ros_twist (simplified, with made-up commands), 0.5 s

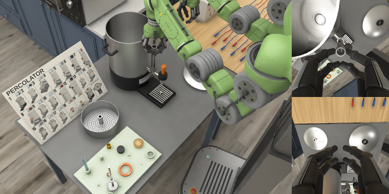R 494 -370 270, 0 0 -100, -97 26 0, 12, tips 19 -14 146, 18 14 147, -18 14 147, -18 -14 146. L 525 -50 317, -1 0 -100, -89 -45 0, 22, tips 19 20 146, 18 -19 146, -18 -7 142, -18 7 142. Base. Camera 137 813 1256, 26 -53 -81, -89 -45 1

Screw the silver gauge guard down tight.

right_twist: {linear: {x: 0.000, y: 0.000, z: 0.000}, angular: {x: 0.00, y: 0.00, z: 0.00}}
right_gripper: {position: 0.012}
right_thumb: {thumb_x: 0.000, thumb_y: 0.000, thumb_z: 0.000}
right_index: {index_x: 0.000, index_y: 0.000, index_z: 0.000}
right_middle: {middle_x: 0.000, middle_y: 0.000, middle_z: 0.000}
right_ring: {ring_x: 0.000, ring_y: 0.000, ring_z: 0.000}
left_twist: {linear: {x: -0.017, y: -0.025, z: 0.000}, angular: {x: 0.01, y: 0.00, z: 1.77}}
left_gripper: {position: 0.024}
left_thumb: {thumb_x: -0.002, thumb_y: -0.001, thumb_z: 0.002}
left_index: {index_x: 0.000, index_y: -0.002, index_z: 0.003}
left_middle: {middle_x: 0.000, middle_y: -0.019, middle_z: 0.010}
left_ring: {ring_x: 0.000, ring_y: 0.017, ring_z: 0.010}
cmd_vel: {linear: {x: 0.000, y: 0.000}, angular: {z: 0.000}}
